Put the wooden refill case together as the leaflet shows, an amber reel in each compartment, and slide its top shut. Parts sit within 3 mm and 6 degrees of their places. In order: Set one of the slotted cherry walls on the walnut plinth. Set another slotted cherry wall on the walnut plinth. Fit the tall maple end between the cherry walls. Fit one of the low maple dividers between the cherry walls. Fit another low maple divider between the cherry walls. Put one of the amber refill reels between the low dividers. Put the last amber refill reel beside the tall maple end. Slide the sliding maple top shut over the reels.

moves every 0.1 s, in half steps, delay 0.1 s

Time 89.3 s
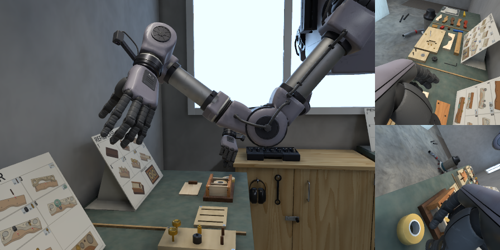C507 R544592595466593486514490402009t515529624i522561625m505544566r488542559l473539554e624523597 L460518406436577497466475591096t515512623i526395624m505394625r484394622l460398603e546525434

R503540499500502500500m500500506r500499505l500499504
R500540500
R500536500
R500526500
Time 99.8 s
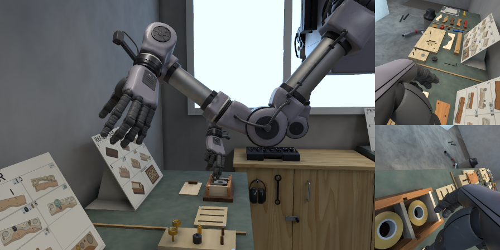C507 R522586558467594497523505403073t516504627i525591626m505592625r489540566l473537560e606541560 L460518406436577497466475591096t515512623i526395624m505394625r484394622l460398603e546525434

R457496556498534487500t499501498i499490500m500489500
R459500556498534487500t499504499i499490500m500489500
R459502558497532489500t500508500i499490500m500489500
R459504558495532488500t500510500i499490500m500489500
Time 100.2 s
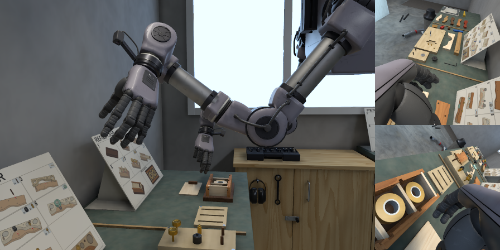C507 R514586570476597502500502400056t515507625i523579626m505578625r489540566l473537560e598537568 L460518406436577497466475591096t515512623i526395624m505394625r484394622l460398603e546525434

R462510553495528490500t500510500i499489500m500489500
R466516548496524492500t500510500i499494500m500495500
R473522538499516496500t500510500i500496500m500496500
R485526522t500500499i500498500
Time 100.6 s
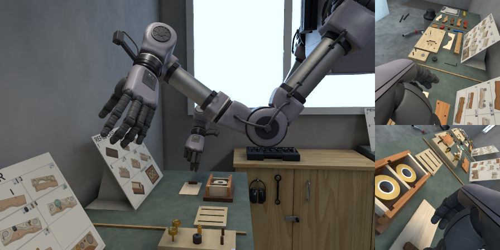C507 R507589580483598502483499401035t515519625i522569626m505569625r489540566l473537560e590533573 L460518406436577497466475591096t515512623i526395624m505394625r484394622l460398603e546525434

R493522508t500504499i500496499m500496499r500500499l500500499
R497510501500500500500t500502500i500499500m500499500r500499500l500500499
Rt500505500l500501500
Rt500504500m500502500r500500501l500500501
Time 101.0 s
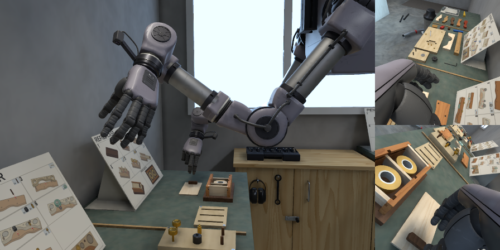C507 R506592581483599503482500402029t515523624i522567626m505567625r489540566l473538559e588532573 L460518406436577497466475591096t515512623i526395624m505394625r484394622l460398603e546525434

Ri500501500
R502510501
R500524500
R500536500
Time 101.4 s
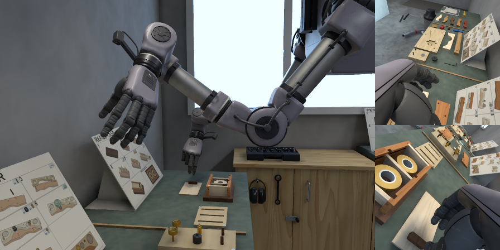C507 R506594581483599503482500402028t515525624i522568626m505568625r489540566l473537560e587532572 L460518406436577497466475591096t515512623i526395624m505394625r484394622l460398603e546525434

R500540500502500501500
R502538501
R502530501
R500522500
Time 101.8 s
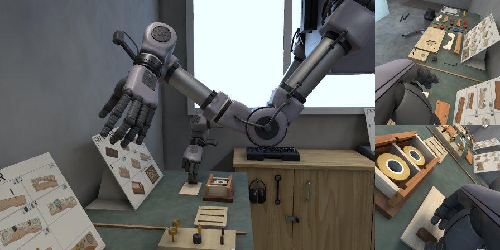C507 R506601581483598503482500402028t515525624i522568626m505568625r489540566l473537560e585532571 L460518406436577497466475591096t515512623i526395624m505394625r484394622l460398603e546525434

R498518499
R500514500
R500508500
hold
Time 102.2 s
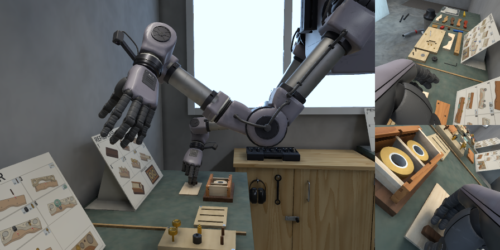C507 R506604581483598503482500402028t515525624i522568626m505568625r489540566l473537560e584532571 L460518406436577497466475591096t515512623i526395624m505394625r484394622l460398603e546525434

hold
R502502501t500501500i500497499m500499500
Rt500504500i499494500m500496500
hold
Rt500504500m500496500
Rt500504500i499494499m500496500
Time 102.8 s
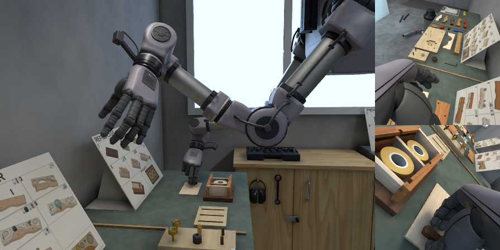C507 R506604581483598503482500402021t515529624i522564626m505565625r489540566l473537560e584532571 L460518406436577497466475591096t515512623i526395624m505394625r484394622l460398603e546525434

Ri499494499m500496500
Rt500503500i499494500m500496500
Rt500504500i500496500m500496500
Rt500499500i500496500m500496500
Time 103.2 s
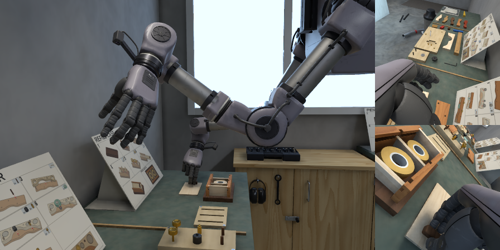C507 R506604581483598503482500402013t515531624i521558625m505560625r489540566l473537560e584532571 L460518406436577497466475591096t515512623i526395624m505394625r484394622l460398603e546525434

Ri500501500m500496500
Rm500498500
Rt501515496i500494498m500496498r500500498l500500498
Rt502525492i499488496m500491495r500500497
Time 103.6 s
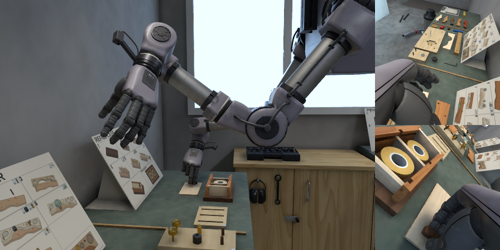C507 R506604581483598503482500402011t515531624i521558625m505557625r489540566l473537560e584532571 L460518406436577497466475591096t515512623i526395624m505394625r484394622l460398603e546525434

Rt504532487i499483493m500487492l500500497
R500498500t504530487r500500497
R500482500t504530487i499483493m500486493r500500497l500500498
R503462503l500500498
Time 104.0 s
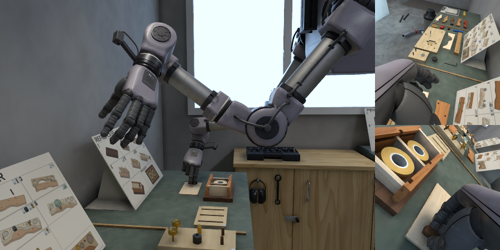C507 R506604581483598503482500402008t515534624i521557625m505557624r489540563l473537557e584532571 L460518406436577497466475591096t515512623i526395624m505394625r484394622l460398603e546525434

R510442509r500500497l500500498
R521432519497500501500
R541432538r500501497l500500498
R559442554
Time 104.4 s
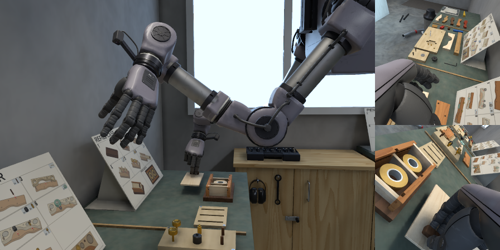C507 R510590585482598503482500402008t515534624i521557625m505557625r489540559l473537555e593533577 L460518406436577497466475591096t515512623i526395624m505394625r484394622l460398603e546525434

R571460566496500499500
R580476573r500501498l500501498
R583492576496502501500
R584500574
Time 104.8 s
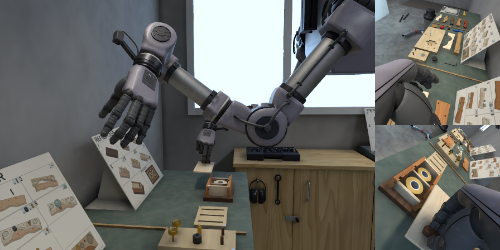C507 R526584599482598502482498402008t515534624i521557625m505557625r488542557l473538552e609527593 L460518406436577497466475591096t515512623i526395624m505394625r484394622l460398603e546525434

R580510571
R571516566496500501500r500501499l500501499
R562526557
R548532542
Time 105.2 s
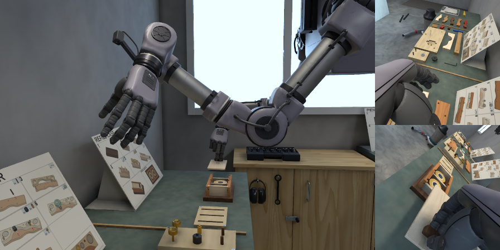C507 R541587613482598500481496402008t515534624i521557625m505557625r488543555l472539551e620518604 L460518406436577497466475591096t515512623i526395624m505394625r484394622l460398603e546525434

R527534521
R512530510
R501516503
hold
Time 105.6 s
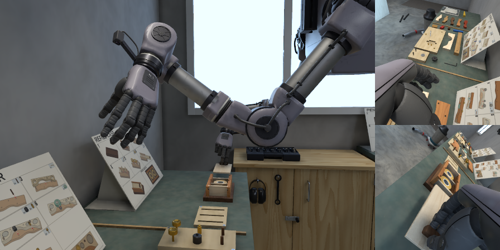C507 R544593616482598499481496402008t515534624i521557625m505557625r488543555l472539551e620519603 L460518406436577497466475591096t515512623i526395624m505394625r484394622l460398603e546525434

R502500501
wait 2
R499500497
R497500491501500498500
R496502480501500496500
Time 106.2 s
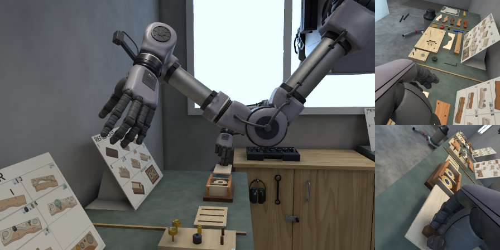C507 R544593616482598500481496402008t515534624i521557625m505557625r488543555l472539551e620519603 L460518406436577497466475591096t515512623i526395624m505394625r484394622l460398603e546525434

R495502475
R495500475
R496498480498500499500
R497500484
